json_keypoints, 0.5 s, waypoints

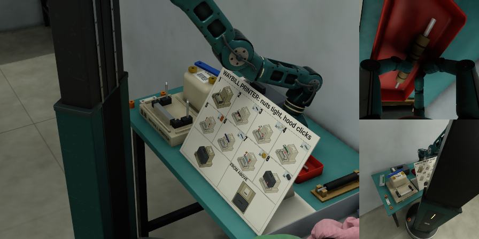R 420 244 30, 17 22 -96, 65 71 27, 22, tips 0 -22 134, 15 9 133, -15 9 133. Base. Camera 518 -1093 994, -28 79 -55, 94 33 0
{"arm": {"points": [400.0, 218.0, 145.3, 406.7, 228.9, 24.2, 433.8, 258.8, 35.6], "thumb": [0.0, -22.2, 134.1], "index": [15.5, 8.9, 132.9], "middle": [-15.3, 8.8, 133.1]}, "base": [0.0, 0.0, 0.000]}

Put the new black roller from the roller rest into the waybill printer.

{"arm": {"points": [445.8, 217.3, 205.3, 456.5, 218.8, 82.7, 478.2, 266.3, 97.2], "thumb": [0.0, -25.6, 136.2], "index": [22.2, 12.3, 135.9], "middle": [-22.1, 13.2, 136.1]}, "base": [0.2, 0.0, -0.001]}
